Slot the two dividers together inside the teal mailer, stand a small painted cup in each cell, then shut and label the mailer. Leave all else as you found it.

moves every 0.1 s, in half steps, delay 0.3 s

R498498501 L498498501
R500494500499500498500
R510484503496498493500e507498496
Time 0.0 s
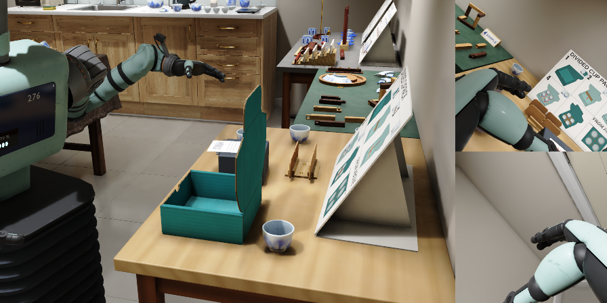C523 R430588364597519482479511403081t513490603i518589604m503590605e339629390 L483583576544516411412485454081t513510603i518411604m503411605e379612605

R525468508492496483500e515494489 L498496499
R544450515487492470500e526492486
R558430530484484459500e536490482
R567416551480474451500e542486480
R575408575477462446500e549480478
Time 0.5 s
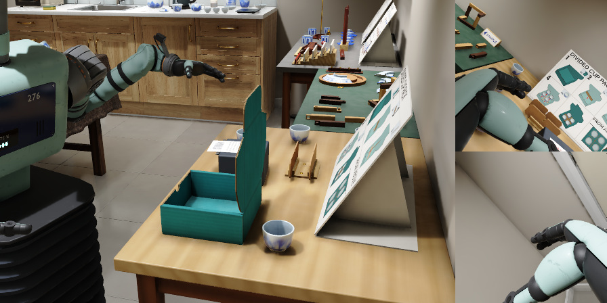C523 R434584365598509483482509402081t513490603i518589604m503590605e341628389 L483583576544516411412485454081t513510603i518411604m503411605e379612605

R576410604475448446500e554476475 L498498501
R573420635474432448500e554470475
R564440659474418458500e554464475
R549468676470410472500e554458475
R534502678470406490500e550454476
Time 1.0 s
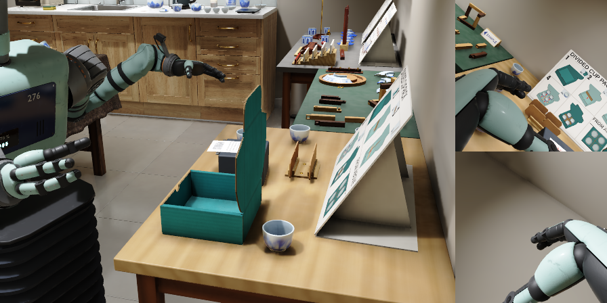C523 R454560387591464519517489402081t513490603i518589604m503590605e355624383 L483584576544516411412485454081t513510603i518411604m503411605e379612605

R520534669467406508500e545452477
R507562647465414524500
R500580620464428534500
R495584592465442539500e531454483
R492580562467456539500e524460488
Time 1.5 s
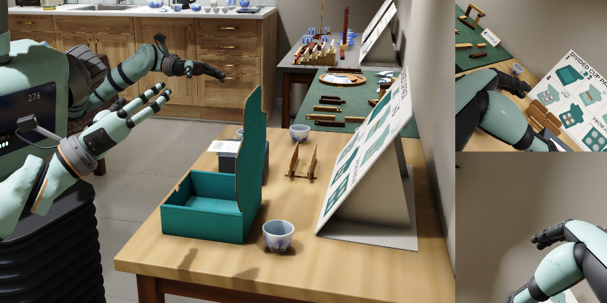C523 R464560435540468586580465450081t513490603i518589604m503590605e370613377 L483584576544516411412485454081t513510603i518411604m503411605e379612604

R492568539473470534500e519468490
R492546523479480524500
R494522509487490511500
R496504501
hold
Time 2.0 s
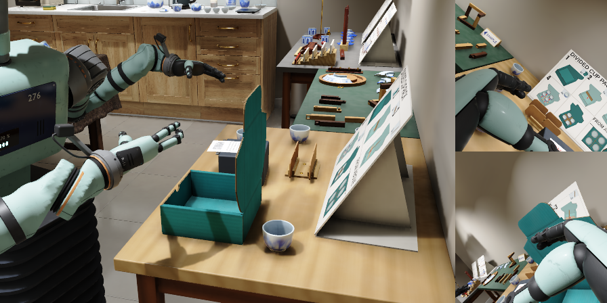C523 R462582455503500600599488497081t513490603i518589604m503590605e377604374 L483584576544516411412485454081t513510603i518411604m503411605e379612604

hold
hold
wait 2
R496494501
hold
hold
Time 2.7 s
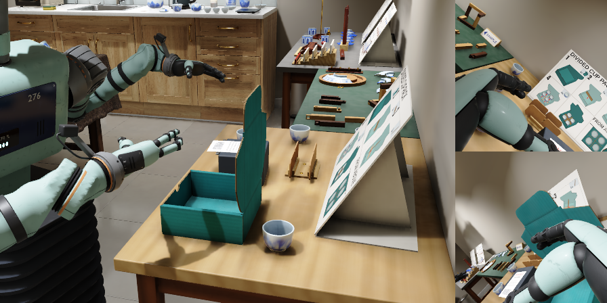C523 R462584455501504600600491500081t513490603i518589604m503590605e378601373 L483584576544516411412485454081t513510603i518411604m503411605e379612604

R497502505499514504500t500501500i500499500m500498500 L516506494506506500500t500499501i500501501m500502500
R493504511500526508500t500507501i500493501m500493500 L538516489513514497500t500493501i500507501m500507500
R490500506504528507500t500511501i500488501m500488500 L555524485517520496500t500489501i500512501m500512500
R492500498505530505500t500514501i500486501m500488500 L569528483521522497500t500486501i500510500m500512500
R497504497502530507500t500513500i500488500m500488500 L579530481523522498500t500487500i500506499m500512500e600500520
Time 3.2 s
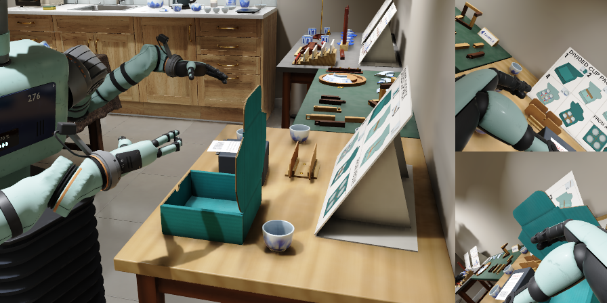C523 R462584457507504600600493493081t513490603i518588605m503589605e378596371 L485585575541519411411487457081t513509604i518412605m503411605e381612605

R496506501500528506500t500512500i500489500m500488500 L584530478523524498500t500488500i500507499m500512500e606496515
R495506503502524507500t500512500i500489500m500488500 L587528477525524498500t500488500i500510500m500512500e607488511
R495504505502522507500t500513500i500488500m500488500 L588528477525522498500t500487500i500511500m500512500e609484503
R495504505503522505500t500503500i500498500m500499500 L588526477523522498500i500511500m500505500
R495504505505520503500t501513498i500492499m500496499 L587526475524524496500t500497500i500505500m500505500
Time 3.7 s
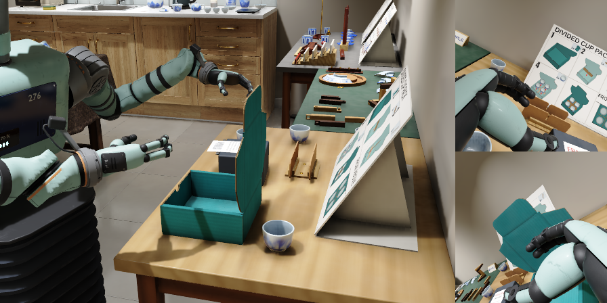C523 R461585457531502595595498469052t513507605i518571605m504572605e383564368 L503593570523534409403495474053t513493605i518425606m503428605e405613611

R495502505505518503500t500501500i500497500m500496500 L581528474524524496500t500498500i500506500m500504500
R495502505505516503500t500503500m500495500 L575528472524522496500t500494499i500505499m500504499
R495504505505514503500i500499500m500500501 L565526471523522498500t500499500i500503500m500502500
R495504505505512503500t501512497i500491498m500497499 L553526470523522498500t500494499i500505499m500503500
R495504505506510502500t499500500i500500499m500498500 L541530469523522498500t500502500i500499500m500500501
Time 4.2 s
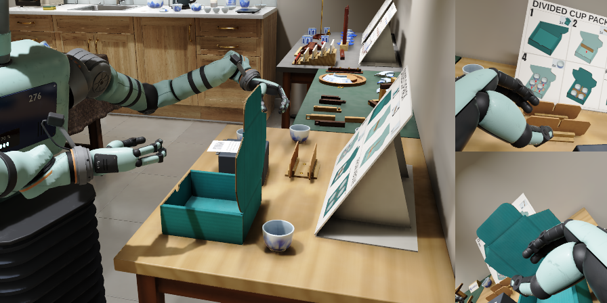C523 R461587458550500586586505450027t513521604i518559605m504561605e388563371 L529604563500555416400501500029t513481605i518440606m503440605e434607609

R495504505508510502500i500502500m500498500 L531532467524522496500i500499500
R495504503508508502500t499494501 L518526470519518497500m500499500
R495504503508506502500 L506520477515514498500
R495502505508504502500 L499510487
R497502505508502502500 L495500495502502499500
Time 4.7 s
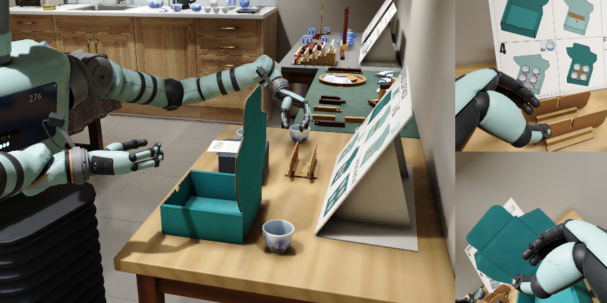C523 R461589459560497580580511441024t513522604i518558605m504559605e394567373 L542614555485571431403501522025t513479604i518442605m503442606e454602600

R497504503508500500500
R498504501508500500500 L498496499500500500500
R497504503510500503500
R497504503510498503500
R497504503508496502500
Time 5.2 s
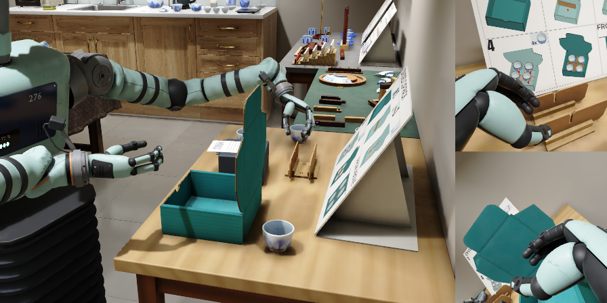C523 R461590460561492578578516440026t512520604i518559605m504559605e396571374 L542616553482574436404500527026t513480604i518442605m503442605e457602598

R498504501508494502500
R498506501510494503500
R495506503510494503500
R497504503510494503500 L496496499
R497502503510492503500
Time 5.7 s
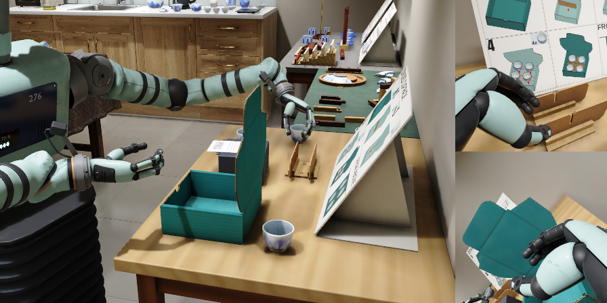C523 R461592461559487580580523444026t512520604i518559605m504559605e395574374 L542616553482574435404500527026t513480604i518442605m503442605e457602598

R497504503508492502500
R498504501508492502500
hold
hold
hold
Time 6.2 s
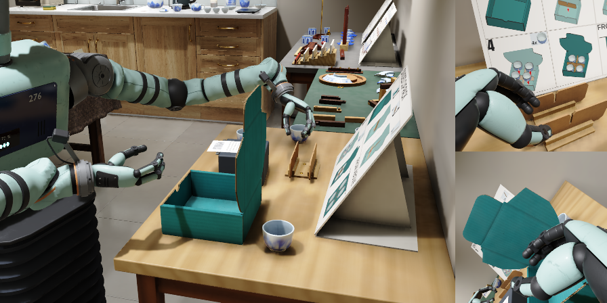C523 R461594462554481582583530452026t512520604i518559605m504559605e394577373 L542616553482574435404500527026t513480604i518442605m503442605e457602598

hold
hold
L494492498
hold
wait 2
L499510489t500499500i500501500
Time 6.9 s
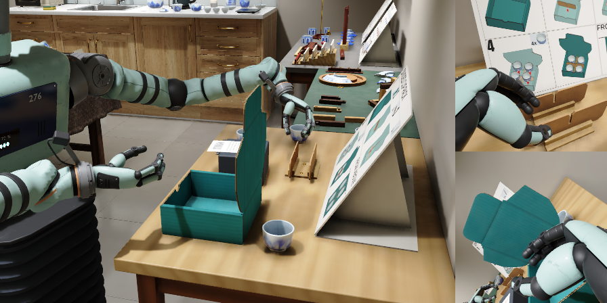C523 R461594462553480582583531454026t512520604i518559605m504559605e393577373 L542616553482574436404500527026t513480604i518442605m503442605e457601598

L499524481t501493499i500504499m500503499
L498530475t500498500i500502500m500503500
L495532472t500495499i500503499m500502499e501530482
L492528473t501487497i500508498m500505499
L491522477t500498500i500503500m500504500
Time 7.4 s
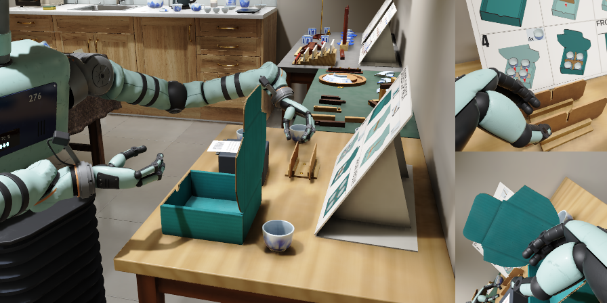C523 R461594462553480582583531454026t512520604i518559605m504559605e393577373 L542619551482574436404500527024t513479604i518443605m504442605e457603597

L493510488t500500501i500501501
Lt499502502i500500502m500503501
Li500502501m500504500
Lt500497500i500505500m500505500
Lt500495500i500506500m500505500
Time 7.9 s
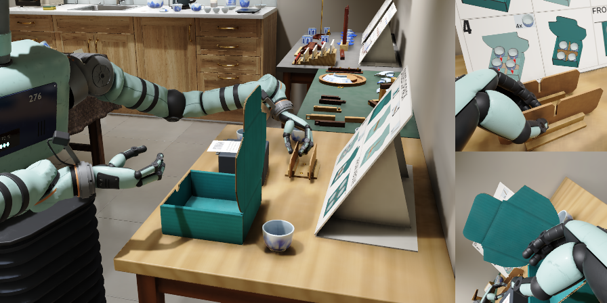C523 R461594462553480582583531454026t512520604i518559605m504559605e393577373 L541626545482574436404500527012t513472604i518447605m504448605e456609594

Li500506500m500505500
Lt500496500i500506500m500505500
Lt500496500i500505500m500505500
Lt501492497i500506497m500503498
Lt502480491i499513493m500506496
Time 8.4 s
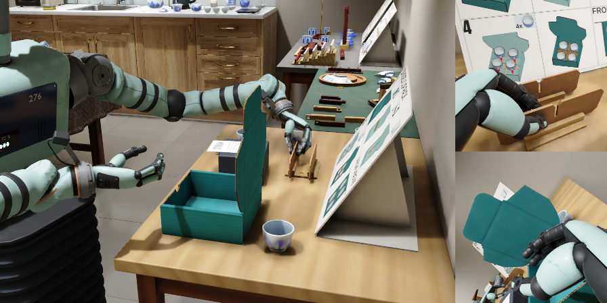C523 R461594462553480582583531454026t512520604i518559605m504559605e393577373 L541626545482574435404500527003t513469604i518453606m504454605e456609594

L496494499t504470483i498519489m501509493
L496478499
L496458499t504471484m501510495
L489436495497500503500i498519490
L478422490492500506500
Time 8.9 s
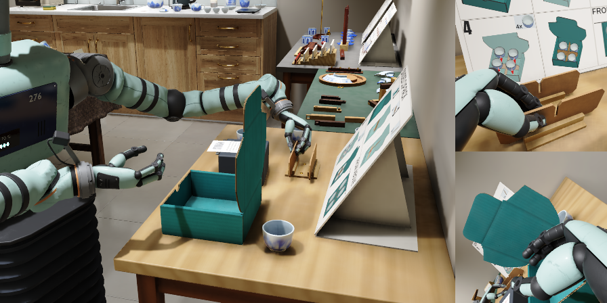C523 R461594462553480582583531454026t512520604i518559605m504559605e393577373 L541625545482574435404500527000t513466604i519457605m504456605e456609595

L457422476482502514500
L437432463474504520500
L425446454471504524500
L421458446469504523500
L419470440469504523500e471528507
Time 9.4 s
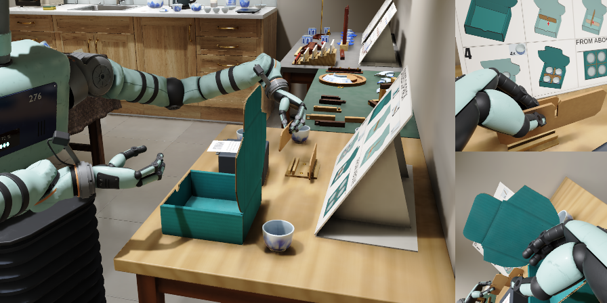C523 R461594462553480582583531454026t512520604i518559605m504559605e393577373 L534608541476566429404495528000t513466604i517456605m506456605e456601599

L418480435469504523500m498511494
L417490431469502523500
L417494429469502523500
L415498428469504523500i499521489m502509495
L416502427469504523500e470552482
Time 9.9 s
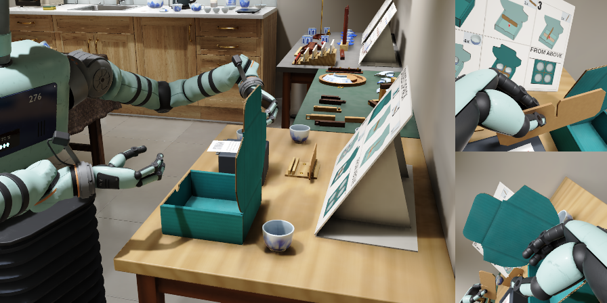C523 R461594462553480582583531454026t512520604i518559605m504559605e393577373 L515599526464542416407484532000t513465604i517456605m505456605e447605603

L418504425471502524500e469554475
L418504425471502524500
L420500427470502521500
L424496433470500521500
L437494447477500517500
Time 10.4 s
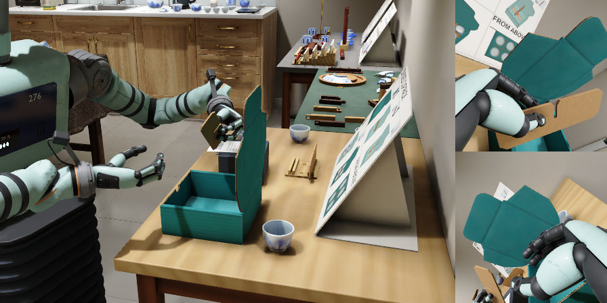C523 R461594462553480582583531454026t512520604i518559605m504559605e393577373 L490599504457506410412474540000t513465604i517456605m501457605e438617601

L456492462484502512500e486532474
L476494479490502506500
hold
L498498501500500500500
Lt503473485
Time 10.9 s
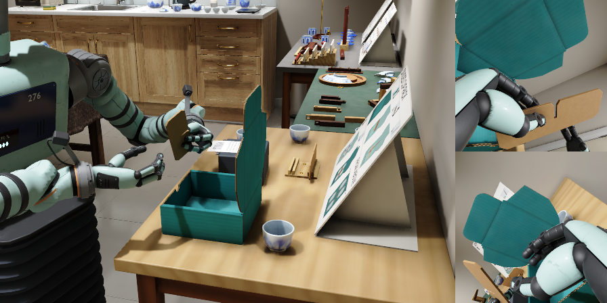C523 R461594462553480582583531454026t512520604i518559605m504559605e393577373 L474597490457480412417469547000t513465604i517456605m501457605e431628594

R497496503500502500500t500502500i500498500m500497500
R491494518501510502500t501504500m500498500 L498496499
R487490536503516505500t501514497i500492498m500495498
R498488541502520509500t500501500i500499500m500499500e565506546
R514488543501520513500t501508498i500495499m500496499
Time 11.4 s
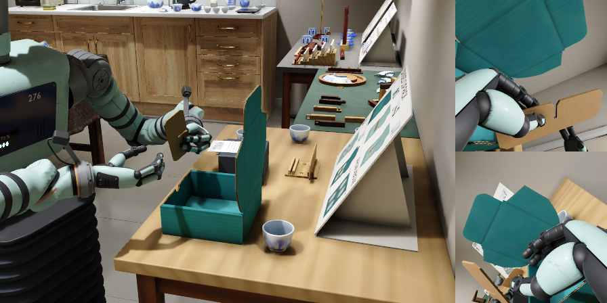C523 R461594462555480581582531452025t512521604i518558605m504557605e394577373 L474597490457480412417469547000t513465604i517456605m501457605e430629593

R528488544502512509500t500495501i500502501m500501501
R534486544t500502500i500499500m500499500
R532488537500502500500t499497502i500501501m500499501 Lt502473485m503510494
R525490529t500501501i500497501m500496500
R512492518t500502501m500495500
